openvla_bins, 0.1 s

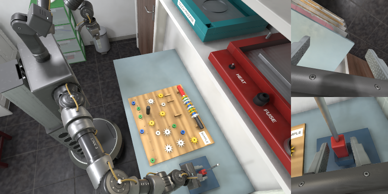R 299 398 843, 81 10 57, 27 81 -53, 43. L -327 -366 1056, -1 55 83, -54 -71 46, 110. Base. Camera 1017, 1 -55 -83

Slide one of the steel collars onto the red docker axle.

127 128 127 128 128 128 98 128 128 128 128 128 128 255 128 128 128
